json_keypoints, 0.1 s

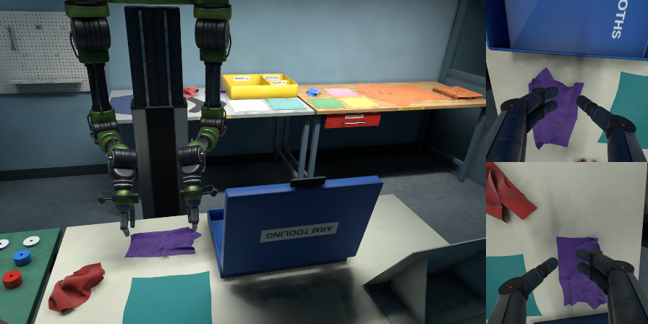R 482 -130 106, 0 0 -100, -100 9 0, 27, tips 0 -22 146, 12 21 146, -12 22 147. L 488 93 105, 0 0 -100, 100 -2 0, 26, tips 0 22 146, 12 -21 147, -12 -21 146. Base. Camera 1541 12 864, -87 21 -44, 22 98 3
{"right": {"points": [482.5, -129.7, 226.3, 505.1, -132.1, 106.2, 458.7, -127.7, 106.4], "thumb": [0.0, -22.1, 145.6], "index": [11.5, 21.5, 146.3], "middle": [-11.5, 21.8, 146.7]}, "left": {"points": [488.2, 92.9, 224.6, 511.2, 92.9, 104.6, 464.7, 93.8, 104.7], "thumb": [0.0, 22.4, 145.5], "index": [11.5, -21.1, 146.6], "middle": [-11.5, -21.3, 146.4]}, "base": [0.0, 0.0, 0.000]}

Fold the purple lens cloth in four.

{"right": {"points": [484.9, -133.2, 184.6, 507.3, -136.1, 64.5, 461.0, -130.5, 64.8], "thumb": [0.0, -22.0, 145.6], "index": [11.5, 21.2, 146.2], "middle": [-11.5, 21.7, 146.8]}, "left": {"points": [503.0, 74.3, 183.9, 525.6, 73.2, 63.9, 479.6, 76.1, 64.0], "thumb": [0.0, 22.2, 145.5], "index": [11.5, -21.9, 146.2], "middle": [-11.5, -21.1, 146.4]}}
